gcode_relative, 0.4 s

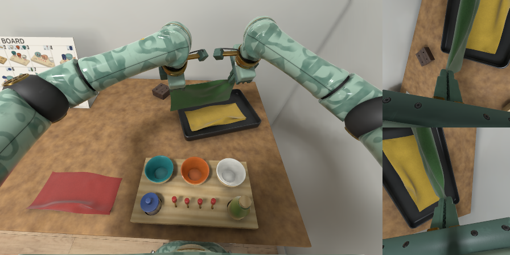R 653 -150 198, 47 8 -88, 86 17 48, 2. L 614 57 199, 47 8 -88, -86 -16 -48, 2. Base. Head 0 52. Camera 151 0 543, 62 0 -78, 0 -100 0

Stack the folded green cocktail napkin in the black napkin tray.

T1 G91 G1 X31.7 Y-23.3 Z-8.0 A0.3 B-2.0 C1.8 S4.0
T2 G91 G1 X25.6 Y-25.3 Z-8.8 A0.8 B-2.0 C1.9 S4.2
